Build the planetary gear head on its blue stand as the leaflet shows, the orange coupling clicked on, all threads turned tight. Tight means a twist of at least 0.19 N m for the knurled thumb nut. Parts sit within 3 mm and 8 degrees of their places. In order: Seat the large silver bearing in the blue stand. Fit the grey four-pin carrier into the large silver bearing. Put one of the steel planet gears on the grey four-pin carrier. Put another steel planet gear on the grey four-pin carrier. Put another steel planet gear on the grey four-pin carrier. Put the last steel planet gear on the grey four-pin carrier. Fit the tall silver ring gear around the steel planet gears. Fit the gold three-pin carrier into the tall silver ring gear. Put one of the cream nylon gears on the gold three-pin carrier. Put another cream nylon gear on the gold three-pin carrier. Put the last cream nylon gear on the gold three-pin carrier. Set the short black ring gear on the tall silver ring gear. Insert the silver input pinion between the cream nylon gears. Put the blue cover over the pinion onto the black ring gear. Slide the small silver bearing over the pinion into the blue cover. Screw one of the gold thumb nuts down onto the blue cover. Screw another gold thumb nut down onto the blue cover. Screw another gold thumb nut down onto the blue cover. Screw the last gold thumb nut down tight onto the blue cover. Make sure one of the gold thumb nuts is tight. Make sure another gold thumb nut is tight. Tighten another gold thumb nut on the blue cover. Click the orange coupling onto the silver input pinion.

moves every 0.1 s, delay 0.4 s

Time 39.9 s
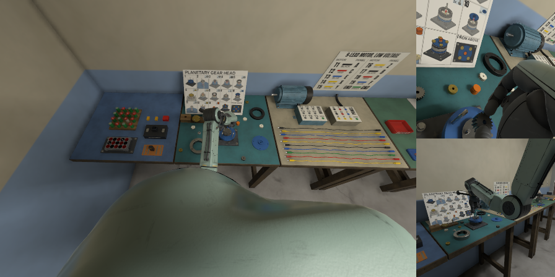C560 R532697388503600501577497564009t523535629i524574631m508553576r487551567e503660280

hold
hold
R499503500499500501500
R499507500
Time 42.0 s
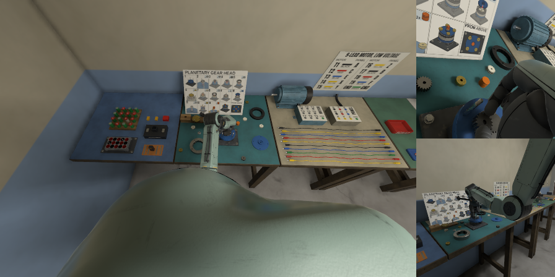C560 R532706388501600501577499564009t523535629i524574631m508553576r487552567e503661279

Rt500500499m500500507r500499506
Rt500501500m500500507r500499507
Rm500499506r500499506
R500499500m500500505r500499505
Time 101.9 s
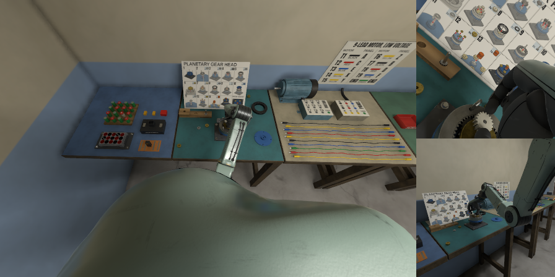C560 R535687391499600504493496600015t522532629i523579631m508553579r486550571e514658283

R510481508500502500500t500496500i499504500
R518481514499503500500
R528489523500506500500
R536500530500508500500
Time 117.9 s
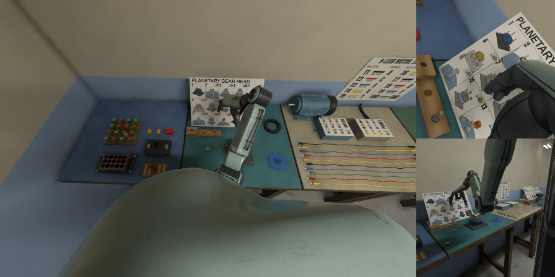C560 R533666382500600501440499580115t519487647i531625649m508625650r486548580e523652293

hold
R501499498
hold
hold
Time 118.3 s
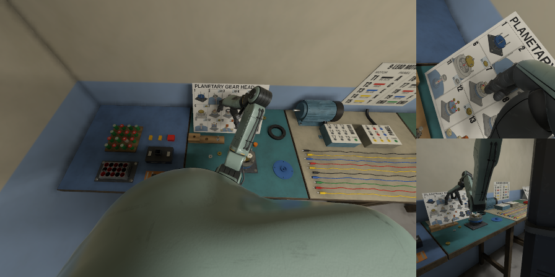C560 R533666382500600501440500580115t519487647i531625649m508625650r486548580e524651293

hold
hold
hold
R500493500
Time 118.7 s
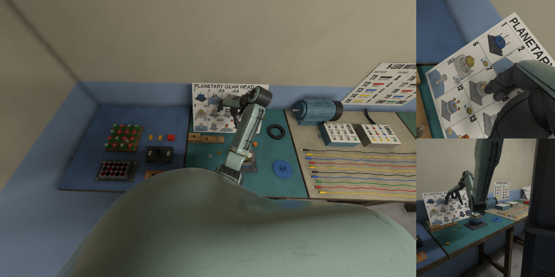C560 R533666382500600501440499580115t519487647i531625649m508625650r486548580e523652294

R502486500
R512481501500503500500
R524480501500506500500
R538483501500508500500
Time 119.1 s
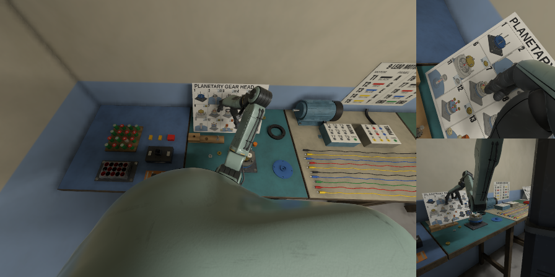C560 R533665383500600501440499580115t519487647i531625649m508625650r486548580e523651294

R548487501500511500500
R551493501499512500500
R552497502499512500500
R552501502500512500500
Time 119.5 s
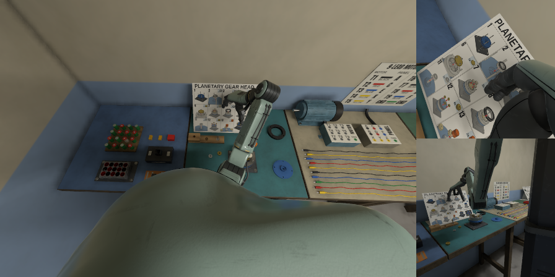C560 R543656383500600501446499584115t519487647i531625649m508625650r486548580e529648297

R552505501500512499500
R551508501500512499500
R551511501500512499500
R550516501501511499500
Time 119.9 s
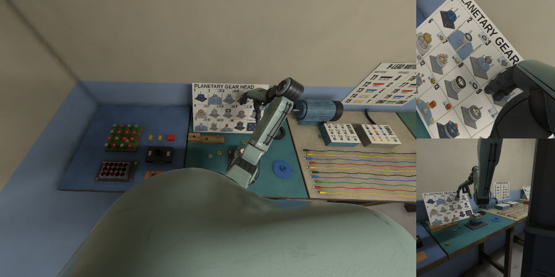C560 R566655383499600500463500593115t519487647i531625649m508625650r486548580e539643298

R547520501501511499500
R545525501500511499500
R542530501500510499500
R536536502501508499500
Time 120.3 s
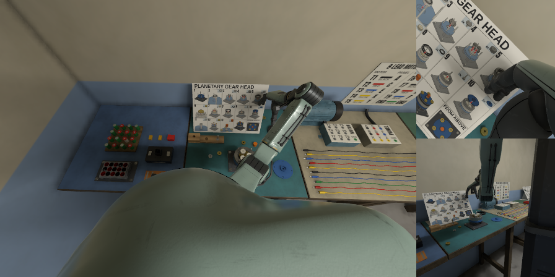C560 R586659384499600500478500598115t519487647i531625649m508625650r486548580e546640298

R530542501501507499500
R522545501500505498500
R514544500500504498500
R506535500
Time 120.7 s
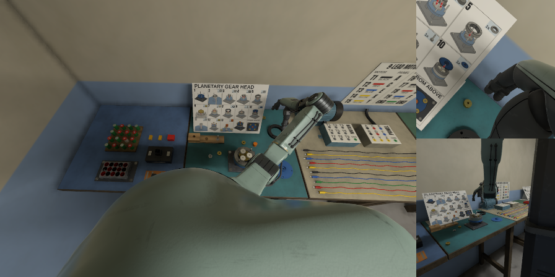C560 R606671384499600500493500600115t519487647i531625649m508625650r486548580e553636297

R501523500
R499511501
hold
hold
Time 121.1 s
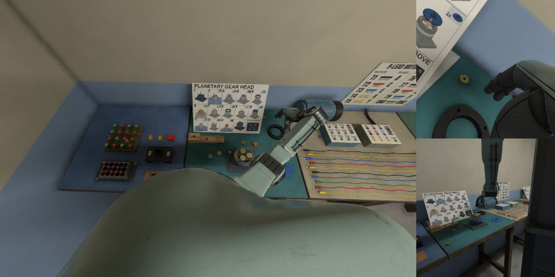C560 R614690384499600499501501600115t519487647i531625649m508625650r486548580e556633297

hold
hold
R500506500
R500512500
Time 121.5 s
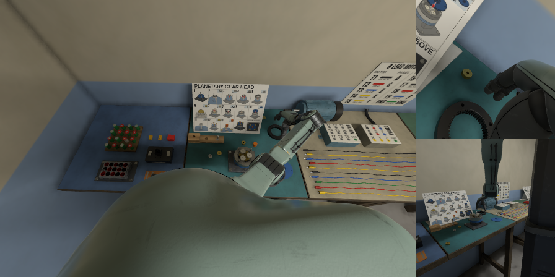C560 R615694384500600500501500600115t519487647i531625649m508625650r486548580e556633297

R500519500
R500523501t500502501i500496501m500499500
R499520501t500505501i500492501m500495500
R499513501
R500506500t500505501i500495500m500496500
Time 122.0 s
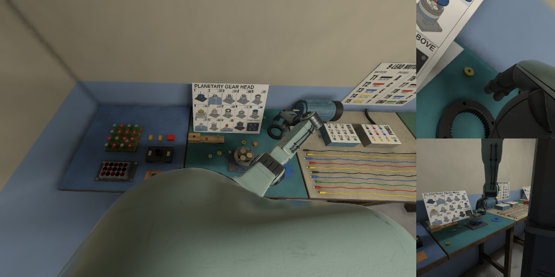C560 R615696384500600500500500600115t519487647i531625649m508625650r486548580e556633297

Ri500501500m500496500
Rt500498500m500495500
hold
Rt500504501i500496501m500498500
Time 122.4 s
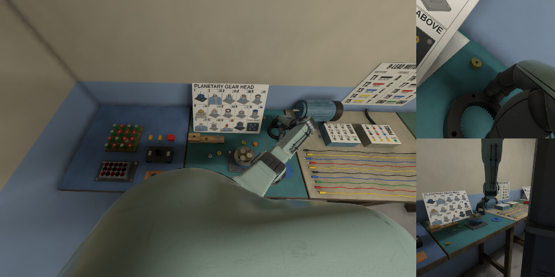C560 R614705385500600500500500600110t519490648i531618650m508621650r486548580e557632298

Rt500520504i499489502m500490500r500501497
Rt500535504i499482502m500483500r500500496
Rt501539503i499480502m500480500
Rt501539502i499479501m500479499r500500497
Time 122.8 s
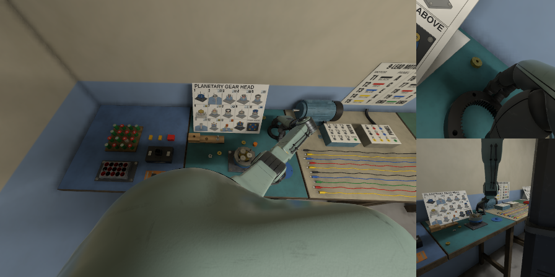C560 R615705385500600500500500600110t520490648i531619650m508618650r486548580e557632298

Rr500500497
Rr500500497
Rr500501497
Rr500501497
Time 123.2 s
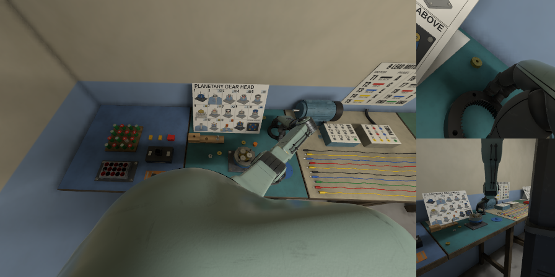C560 R615705385500600500501500600103t520495650i531616651m508617650r487548576e557632298

hold
R500499500r500501497
R500497500
R499495499
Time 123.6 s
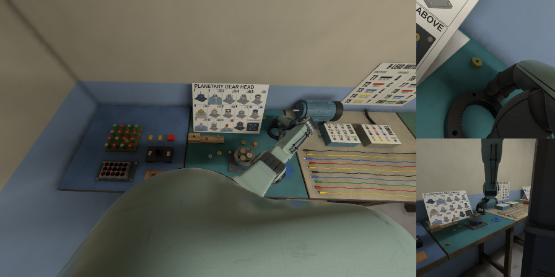C560 R615705385500600500501500600102t520495650i531616650m508617650r486549572e557632298

R496489496501500500500r500502498
R492483493
R486479488
R481476485
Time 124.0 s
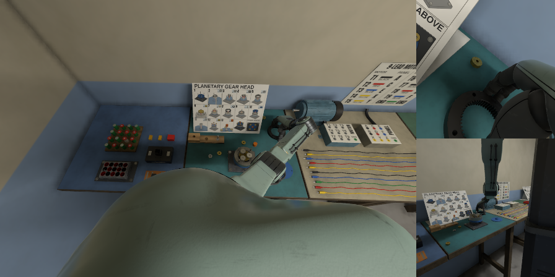C560 R614705384500600499500501600102t519495650i531616650m508616650r486550569e556633297

R479477483
R476478481
R473478478499501501500
R471476476
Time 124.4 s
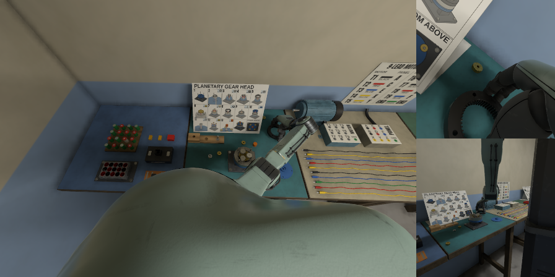C560 R611700381500600500501500600102t520495650i531616650m508616650r486552567e552639293

R469475474
R466475472
R463475470500501501500
R462475469
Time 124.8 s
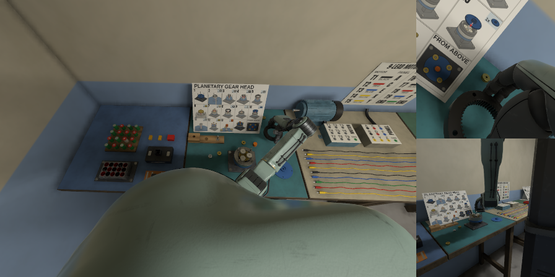C560 R600690373501600500501500600102t520495650i531616650m509616650r486552567e542649285

R461476467
R460478467499500501500
R459482466
R460486467t502538502i498479502
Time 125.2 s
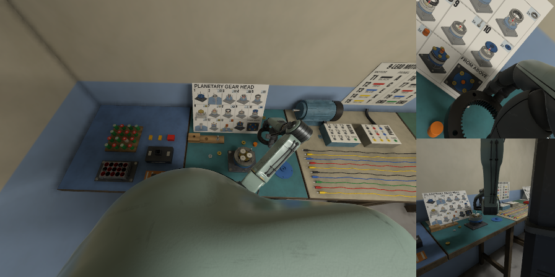C560 R586680361501600501503499600102t520495650i531616650m509616650r486552567e532657275

R463495470499500501500
R469504474499501501500
R480511483
R491513493
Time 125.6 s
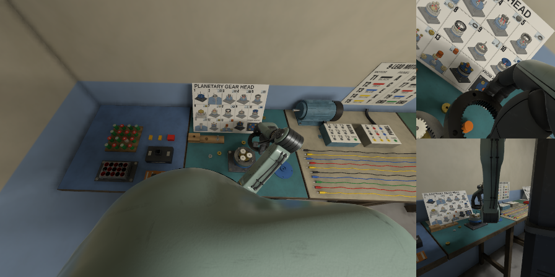C560 R568671346501600501503499600102t520495650i531616650m509616650r486552567e520662265

R498508498
hold
R500499500
hold
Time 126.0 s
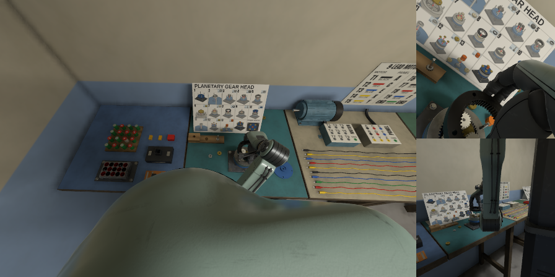C560 R555673335501600501504499600102t521495650i531616650m508616650r486552567e508666254

hold
R499498500499499499500
R498500500
R498500500499499499500
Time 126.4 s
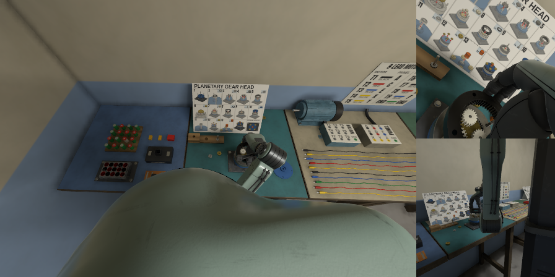C560 R554675335500600500504500600102t521495650i531616650m508616650r486552567e507666253

R499500500
R500501500t500537502
R500503499
R500504499
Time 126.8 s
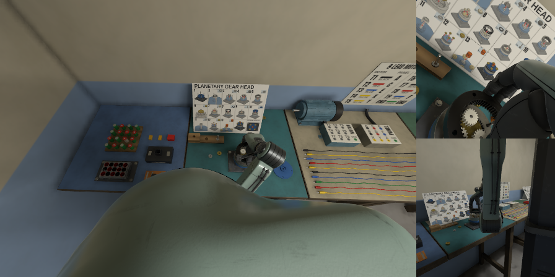C560 R554675335501600499503501600102t521495650i531616650m508616650r486552567e507666253

R499504500
R499502500
hold
hold
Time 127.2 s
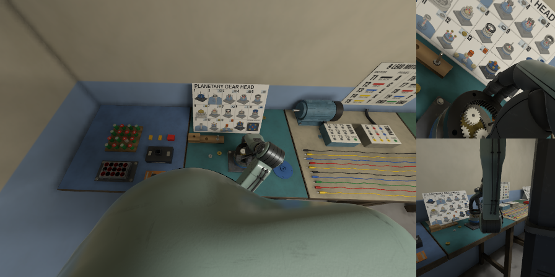C560 R554677335502600499503501600102t520495650i531616650m508616650r486552567e507666253

R500503499
R500508499
R499510500
R499509500
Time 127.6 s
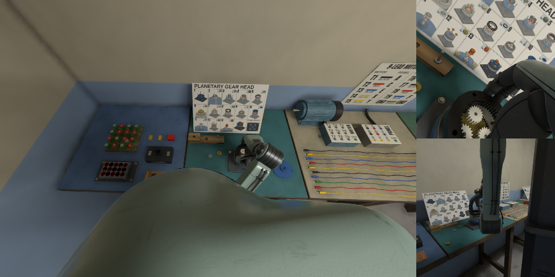C560 R554679335502600499503501600102t520495650i531616650m508616650r486552567e506666252

R500505499
hold
hold
hold
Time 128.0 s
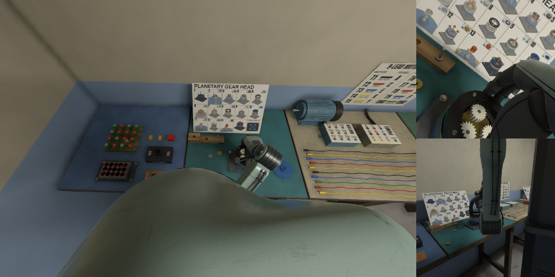C560 R554683335501600499503501600102t520495650i531616650m508616650r486552567e504666250

hold
R499500500t499528503i499484502m500485500
R499501500t500509502i500495501m500495500
Rt500499500i500501500m500501500
hold
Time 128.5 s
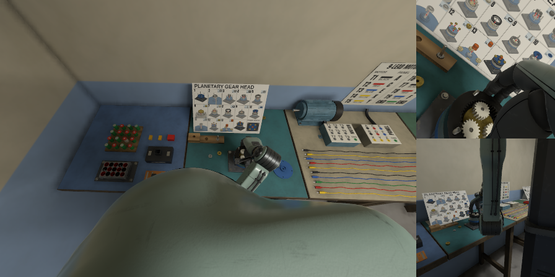C560 R554684335502600499503501600102t520495650i531616650m508616650r486552567e504666250

R500500500500500500500i500501500m500501500
Rt500501500
Rt500499499i500502500m500503500
R500499500t501498500i500501501m500504501
R500492500i500502500m500503500
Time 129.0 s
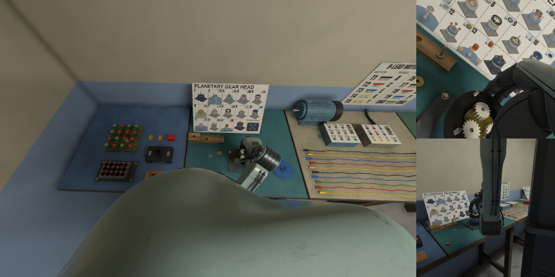C560 R554684335502600499503501600107t520492649i531618650m508618650r486552567e504666250

R500484500t500498500i500503500m500503500r500498504
R500481499r500497507
R500482499t499499500i500504499r500497509
R500489500r500498508
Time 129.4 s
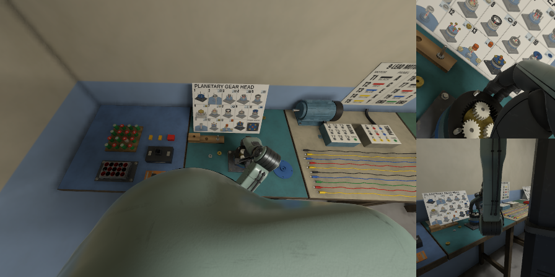C560 R554684335502600499503501600111t520491648i531621650m508621650r486552567e504666250

hold
Rr500500503
hold
hold
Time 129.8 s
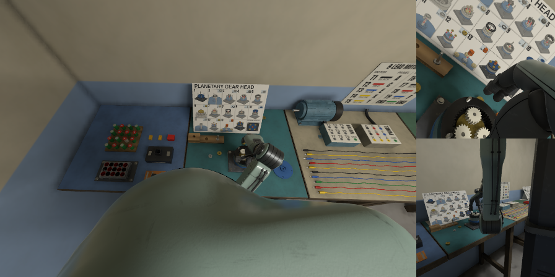C560 R554676335502600499503501600115t520489648i531624650m508624650r486549575e507666253

Rt500499500i498500500m500493500
Ri495501500m498465493
Rt500498500i492501499m498438468
Ri492501499m500443448
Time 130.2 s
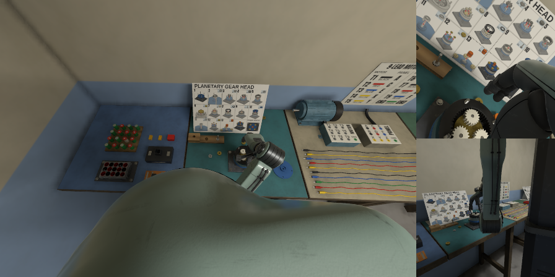C560 R554676335502600499503501600115t520489648i531624650m508624650r486548579e507666253

Ri494502499m504468455
Rm502492475
Rm500497492
Rm500499493
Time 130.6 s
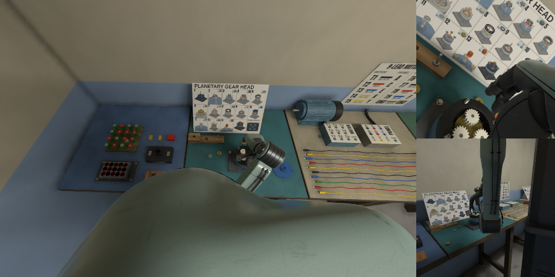C560 R554676335502600499503501600097t520488648i526623650m503585640r486548579e507666253

hold
Rm500500497
Rt500506501i500494501
R499498501t500509501i499491501
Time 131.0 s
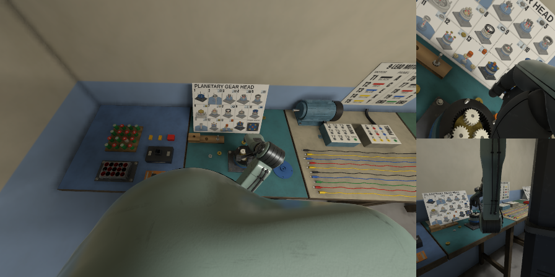C560 R554676335502600499503501600082t520487647i520625648m508553594r486548579e507666253

R498496502t500512501i500489501
R495495506t500511500i500490500
R491496510t500511500i500490500
R487498514501500500500t500511500i500490500
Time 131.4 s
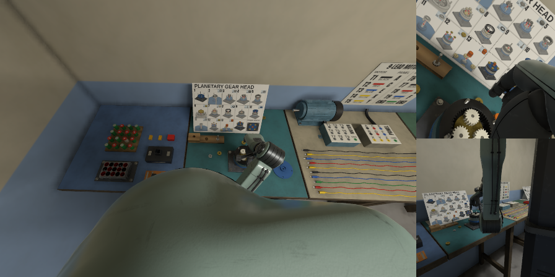C560 R554676335502600499503501600080t520489648i520623649m508553590r486548579e507666253

R484499518t500510497i500490495
R481501521501500501500t500510490i500489489
R481503522t501511483i501490485
R481504522t502508484i502491486
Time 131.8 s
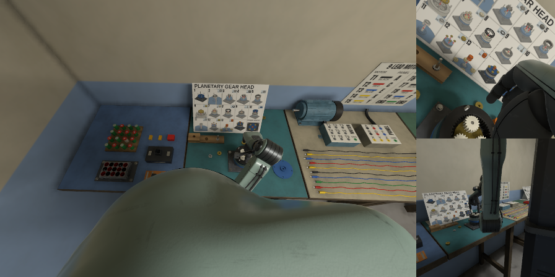C560 R551674337502600499503501600058t520503648i520609650m508553590r486548579e508665255

R481505521502501500500t502507490i502491492
R480506521t501508496i502491497
R480507521t500510498i501491499
R481508521501500501500
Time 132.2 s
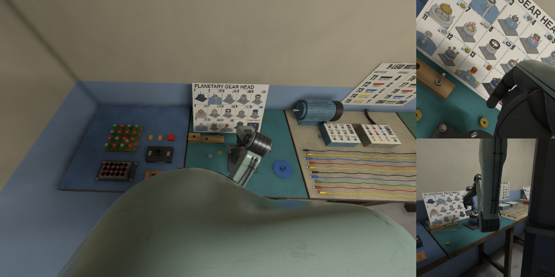C560 R544675346501600500503500600036t520518639i520594639m508553590r486548579e508665257

R482509521502500501500t500505500i500495500
R482510520t500505500i500496500
R482512520t501499500i501496499m500500499
R483514519t500496500i500499500m500499500
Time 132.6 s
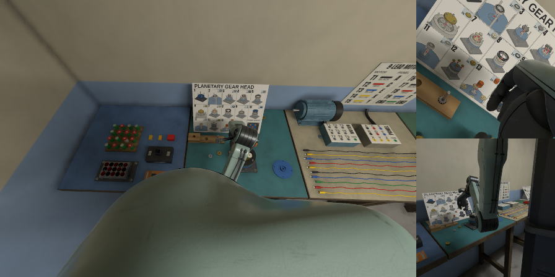C560 R534678357501600501504499600017t522530629i523581631m508553590r486548579e507665260

R484515516502500500500t500499500m500500501
R488515512t500504500m500500501
R492515508
R496512504t500504499i501494498m500500499
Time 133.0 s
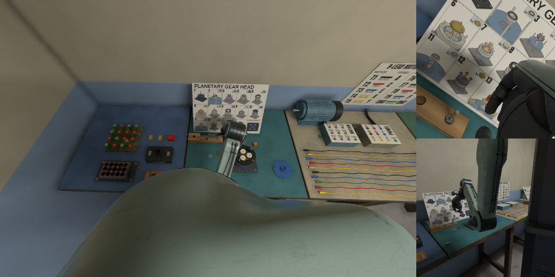C560 R526683366501600502504498600011t522534628i524576630m508553589r486548579e506665262

R499508501t500499500i500499500
R500504500t500500501i500501500
Rt500500501m500500501
R500500500t500501500i500501500
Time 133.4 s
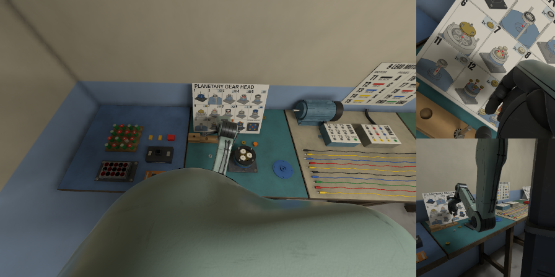C560 R521689371501600503504497600009t523536629i523577631m508552590r486548579e505665262

hold
hold
R500504500
R500510500
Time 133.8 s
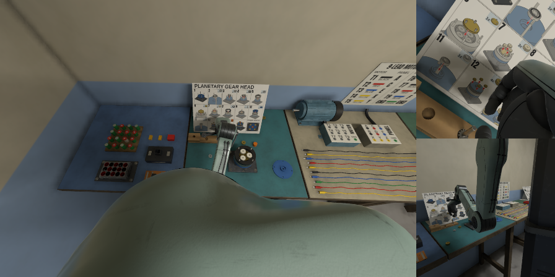C560 R521691372501600504504496600009t522536629i524576630m508552590r486548579e504665261

R500517500
R500522501i500499500
R500521501t500504500i501496500
R500515500i501495500
R500508499i500495500
